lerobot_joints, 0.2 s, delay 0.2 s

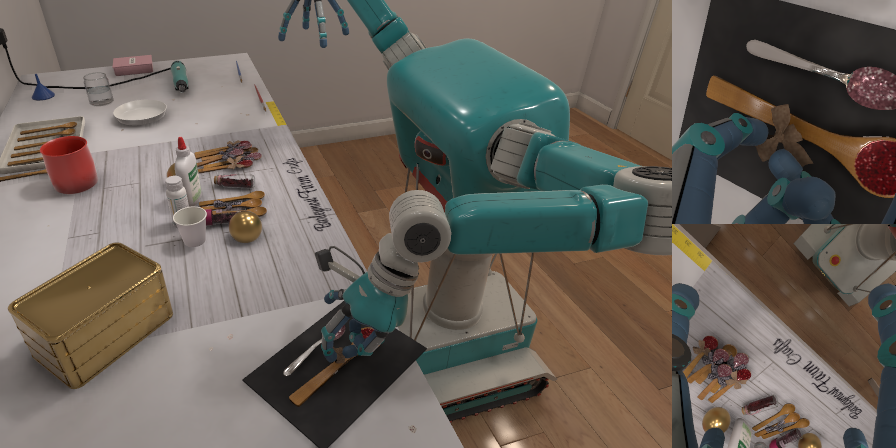R joints 155 69 -91 101 141 -104 -21, 352 -180 270, 0 0 -100, 0 100 0, 126, tips 0 -73 123, 72 0 123, 0 72 123, -72 0 123. L joints 124 110 -109 107 -83 65 -68, 501 512 40, 41 1 -91, 3 -100 0, 66, tips 0 97 106, 23 0 124, 0 17 79, 3 0 115. Torso joints 166. Camera 656 960 599, -24 -78 -58, -95 30 0
{"right_j1.pos": 155.0, "right_j2.pos": 68.6, "right_j3.pos": -90.7, "right_j4.pos": 101.4, "right_j5.pos": 140.9, "right_j6.pos": -104.3, "right_j7.pos": -21.3, "right_grip.pos": 100, "right_thumb_x.pos": 0.0, "right_thumb_y.pos": -72.6, "right_thumb_z.pos": 123.2, "right_index_x.pos": 72.4, "right_index_y.pos": 0.0, "right_index_z.pos": 123.3, "right_middle_x.pos": 0.0, "right_middle_y.pos": 72.4, "right_middle_z.pos": 123.3, "right_ring_x.pos": -72.4, "right_ring_y.pos": 0.0, "right_ring_z.pos": 123.3, "left_j1.pos": 123.9, "left_j2.pos": 109.6, "left_j3.pos": -108.6, "left_j4.pos": 106.6, "left_j5.pos": -83.3, "left_j6.pos": 64.6, "left_j7.pos": -67.7, "left_grip.pos": 53, "left_thumb_x.pos": 0.0, "left_thumb_y.pos": 97.0, "left_thumb_z.pos": 106.0, "left_index_x.pos": 23.0, "left_index_y.pos": 0.0, "left_index_z.pos": 123.8, "left_middle_x.pos": 0.0, "left_middle_y.pos": 17.3, "left_middle_z.pos": 79.2, "left_ring_x.pos": 3.1, "left_ring_y.pos": 0.0, "left_ring_z.pos": 115.1, "t1.pos": 166.3}

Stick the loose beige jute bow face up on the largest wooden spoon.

{"right_j1.pos": 155.0, "right_j2.pos": 68.6, "right_j3.pos": -90.7, "right_j4.pos": 101.4, "right_j5.pos": 140.9, "right_j6.pos": -104.3, "right_j7.pos": -21.2, "right_grip.pos": 100, "right_thumb_x.pos": 0.0, "right_thumb_y.pos": -72.5, "right_thumb_z.pos": 123.2, "right_index_x.pos": 72.3, "right_index_y.pos": 0.0, "right_index_z.pos": 123.3, "right_middle_x.pos": 0.0, "right_middle_y.pos": 72.3, "right_middle_z.pos": 123.3, "right_ring_x.pos": -72.3, "right_ring_y.pos": 0.0, "right_ring_z.pos": 123.3, "left_j1.pos": 121.7, "left_j2.pos": 108.7, "left_j3.pos": -109.6, "left_j4.pos": 106.7, "left_j5.pos": -84.1, "left_j6.pos": 61.3, "left_j7.pos": -67.0, "left_grip.pos": 53, "left_thumb_x.pos": 0.0, "left_thumb_y.pos": 98.0, "left_thumb_z.pos": 105.1, "left_index_x.pos": 22.0, "left_index_y.pos": 0.0, "left_index_z.pos": 123.1, "left_middle_x.pos": 0.0, "left_middle_y.pos": 17.2, "left_middle_z.pos": 79.2, "left_ring_x.pos": 3.0, "left_ring_y.pos": 0.0, "left_ring_z.pos": 114.0, "t1.pos": 166.3}
